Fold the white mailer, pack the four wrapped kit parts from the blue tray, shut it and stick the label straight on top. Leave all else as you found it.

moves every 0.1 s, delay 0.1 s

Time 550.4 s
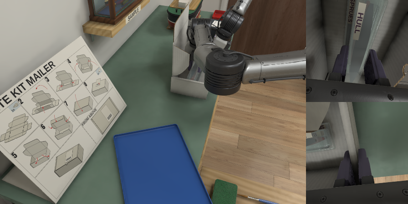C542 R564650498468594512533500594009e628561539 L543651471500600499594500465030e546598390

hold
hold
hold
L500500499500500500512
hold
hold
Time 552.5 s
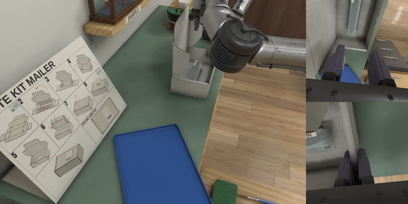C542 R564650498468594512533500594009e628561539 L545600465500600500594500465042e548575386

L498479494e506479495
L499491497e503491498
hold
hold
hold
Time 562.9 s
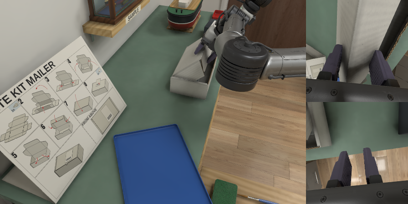C542 R587626516453587517534500594024e656539555 L547629461450585518580553471049e550581374

L508519497506500518500
L506515498505501513500
L504509499
hold
hold
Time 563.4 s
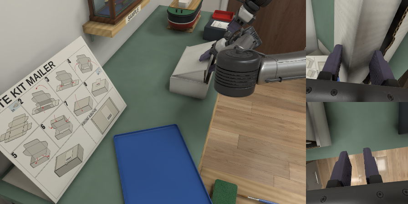C542 R587626516453587517534500594024e655539555 L550637460433570525566572476049e549588376

L503501500497500493505
L505503499495500485504
L505503499493500480500
L505504498493500479500
L506504498492500478500
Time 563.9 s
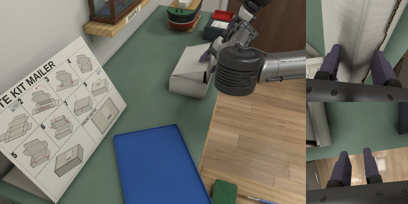C542 R587626516453587517534500594024e655539555 L552637460448584519578555471053e549586375

L505505498492500478500
L505507498492500478500
L505510498493500479500
L504513499494500482500e499501505
L502514499495500486500e498503504
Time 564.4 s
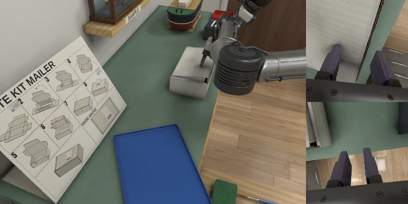C542 R587626516453587517534500594024e655539555 L555640459483598507592519466053e549585376

L501510500
L501504500499500497500
hold
hold
hold
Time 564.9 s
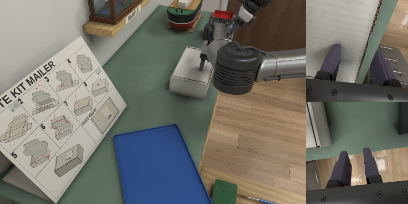C542 R587626516453587517534500594024e655539555 L555644459492600503594509466053e548586377

hold
R504500509505492500500e509504508 L499491501500500500479
R508500518509484499500e517510519 L496482502
R511501524512480499500e521513525 L488478508500500499500
R510500525513478500500e522516528 L479479515499500498500
R510501525514477500500e525520530 L467477523498500497500
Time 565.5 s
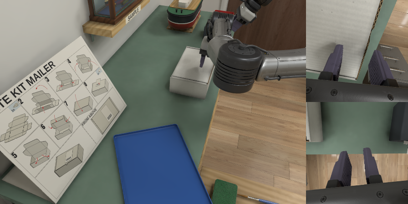C542 R589626522451585517517490598024e661542562 L553638460493600503594508466042e549584377

R510500526514478499500e526518527 L460473528498500497500
R511501525514478499500e527518525 L458473530499500497500
R511500525514477499500e530520525 L461475527499500497500
R511501525514477499500e531521523 L471482520499500497500
R511501525514478499500e532519520 L481488513
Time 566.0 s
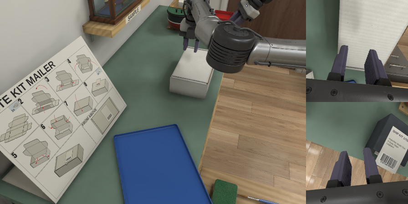C542 R595627535445582517478466591024e674551575 L534625473498600500594502466032e547579392

R511501524514478500500e533521519 L490494506
R511501524514477500500e534523518
R511500525514477499500e534519515
R511501525514477499500e533518512
R511501524514477499500e532516509
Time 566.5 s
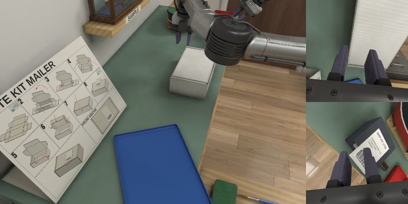C542 R601627547440579513445447565024e691562585 L529622477500600500594500466032e546578397

R511501524514478499500e532517508
R511501525514478499500e531516506
R511501525513478500500e531517505
R510501522512479499500e526512503
R509500518511482499500e522510502
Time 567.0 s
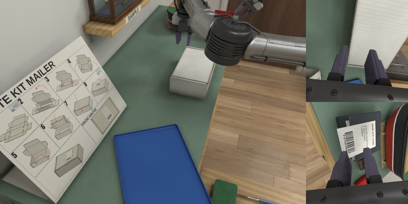C542 R606627560436577508427437525024e708570588 L529622477500600500594500466032e546578397

R505500511507489500500
hold
hold
hold
hold
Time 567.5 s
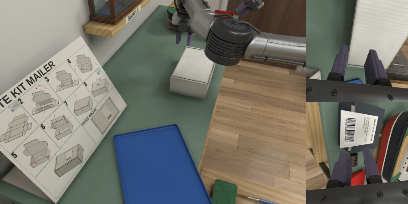C542 R609628565436576504424436506024e714573589 L529622477500600500594500466032e546578397

R499506497500500508500
R499512493500501516500
R500517489500501521500
R500516488500501523500
R499516489499500524500
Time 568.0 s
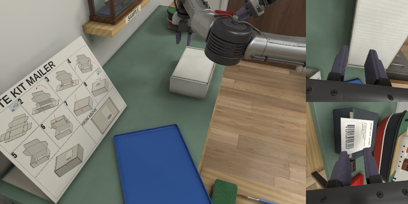C542 R608632562421561506440421506024e717581590 L529622477500600500594500466032e546578397

R499515489499500524500
R500515490500501523500
R499514490500501523500
R495513495500501519500
R489511500500500513500
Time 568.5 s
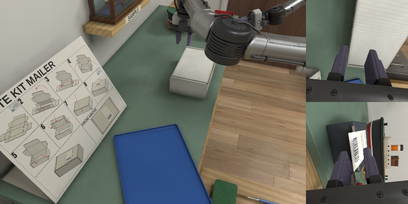C542 R608640557403525506475403508024e723603589 L529622477500600500594500466032e546578397

R485507504500500507500
R484504506
R490502505
hold
hold
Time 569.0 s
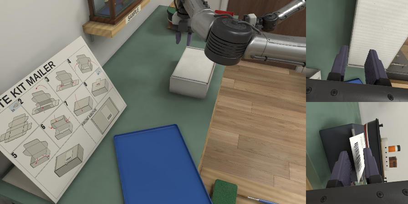C542 R602643559402516506484402508024e718611588 L529622477500600500594500466032e546578397

R500500500
R499500500500500500476
hold
hold
hold
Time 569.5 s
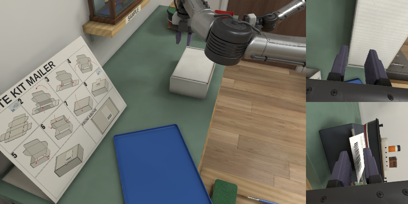C542 R601643559402516506484402508019e718611588 L529622477500600500594500466032e546578397

hold
hold
hold
hold
hold
L500500500
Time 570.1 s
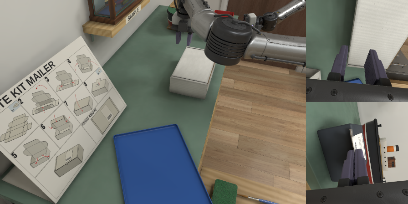C542 R601642559401515506485401507000e718611588 L529622477500600500594500466032e546578397

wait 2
R501494500 L498505499
R501484500500500499500 L495509499500499500500
R501475500 L496508499
R501473500e502481503
R502469498
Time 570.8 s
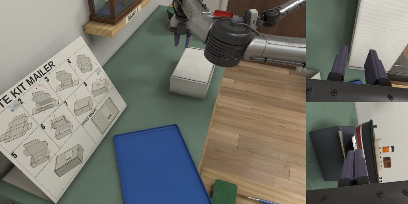C542 R602635559402516507484401507000e719608589 L528625476500600500594500466032e546579397

R503468496
R501475490
R496484482
R485492469500499500500
R476497458500498500500e451504502
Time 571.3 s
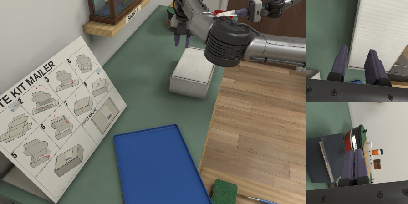C542 R601623553402516507484402507000e718601590 L528625476500600500594500466032e546579397

R470500448500498500500e436507499
R467500443500498501500e429510494
R466500440500498500500e424510487
R466500440500498500500e426509482
R466500440500498500500e427508475
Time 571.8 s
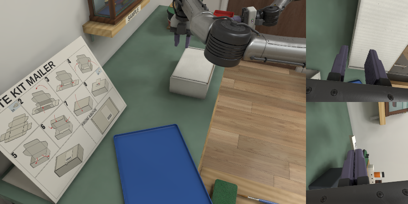C542 R585623526401516503484402507000e687605588 L528625476500600500594500466032e546579397

R466500440500498500500e431508470
R466501441500498500500e435508464
R467500441500497500500e440508459
R467500441e444506456
R467500441500498500500e449506453
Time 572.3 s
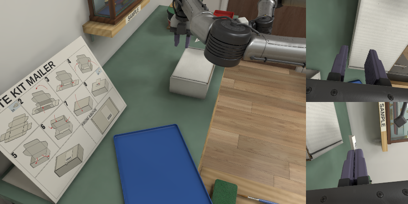C542 R568623496401516499484402506000e652609572 L528625476500600500594500466032e546579397

R468500443500498500500e455504452
R471501448500498500500e463503455
R478502460500498500500e473502463
R484505472e483504474
R492511486e493508486
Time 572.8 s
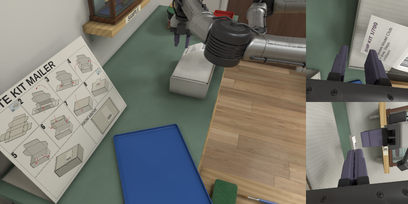C542 R553623470401516496484401505000e630611549 L528625476500600500594500466032e546579397

R497516495e499510494
R500512500
R500505500
hold
hold
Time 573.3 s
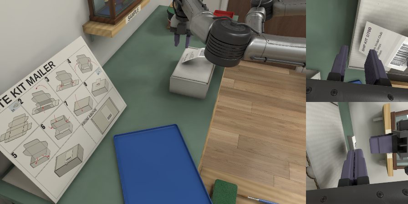C542 R552628468401516496484402505000e628614545 L528625476500600500594500466032e546579397

R499509500 L500509500
R499518500 L500518500
R501521499 L501526499
R504518499 L501527499e499509500
R505515499 L501527499
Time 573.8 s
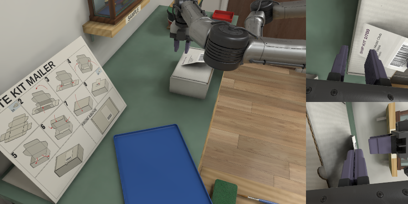C542 R552634468401516496484401505000e629618545 L528632476500600500594500466032e546582397

R505513499 L501524500
R503508499 L501519500
L500514500
L499510500
L500508500
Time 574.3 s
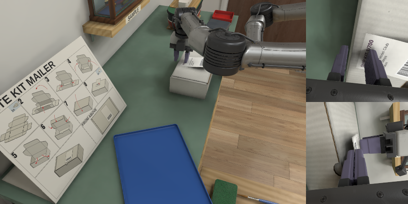C542 R553639467401516496484402505000e630622544 L528642476500600500594500466032e545587397

R500500500 L500505500
hold
hold
hold
R500500500500500500514
hold
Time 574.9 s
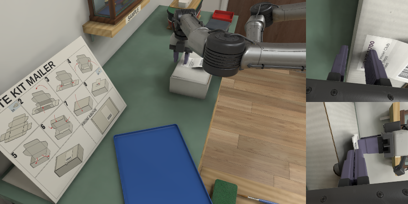C542 R553639467401516496484402506000e630622544 L528643476500600500594500466032e545587397

hold
hold
hold
hold
hold
hold
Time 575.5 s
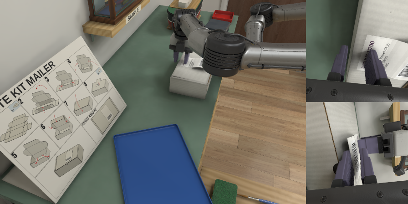C542 R553639467401516496484401506014e630622544 L528643476500600500594500466032e545587397

R502500499
R509499497
R516498494e500499501
R523496492e500499501
R525494492e500499501 L501502500
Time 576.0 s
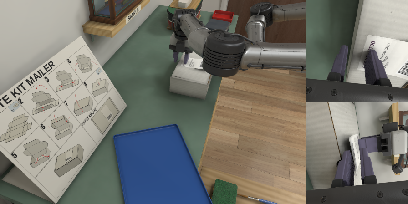C542 R557638466401516496484401506014e630622544 L528643476500600500594500466032e545587397

R527488491 L501495500500500500500
R527482491 L503488499
R522481492 L509486497
R514485494 L518490493
R507491497 L530496489e502493484
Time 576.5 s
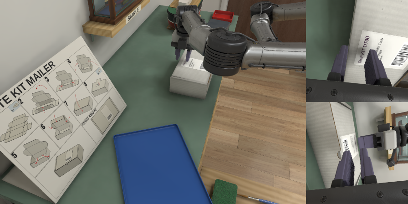C542 R570631462401516496484402505014e630621544 L531639475500600500594500466032e546586396

L538498487
L536500487
L528503490
L516509494
L507514498
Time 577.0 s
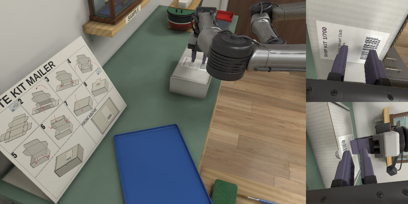C542 R571630461401516496484401506014e629620544 L547639470500600500594500466032e546584388

L502514500
L500510500
hold
hold
R503494499499500497536 L500491499
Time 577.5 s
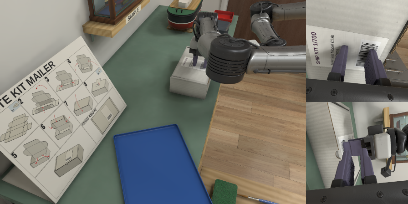C542 R571630461401516496484401506014e629620544 L548644469500600500594500466032e546587388

R506487497498500494500 L499479497
R508480496496500492500e495485499 L498466489e503483487
R509478496496500491500e495484499 L496462478e507482477
R509480497497500491500 L495460468e509483468
R507486497498500493500 L495461462
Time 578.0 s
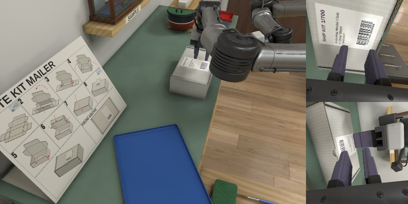C542 R574622460404527495472404510027e628615543 L546630463500600500594500466032e548581383

L495461461
R501497500 L495464463
R500500500500500500500 L496471470
L498480479
L499490489
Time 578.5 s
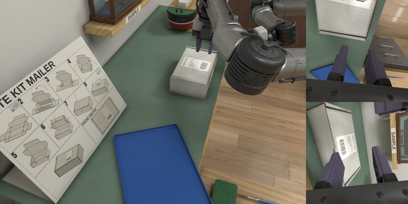C542 R576619459405532494468406512050e627613543 L544613446500600500594500466032e553577366

hold
hold
hold
hold
hold
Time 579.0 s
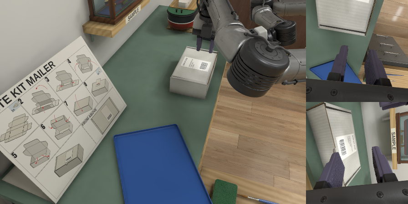C542 R576619459405532494468406512050e627613543 L544611444500600500594500466032e554576364

hold
hold
hold
hold
hold
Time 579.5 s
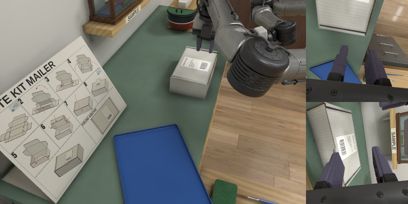C542 R576619459405532494468406512050e627613543 L544611444500600500594500466032e554576364

done
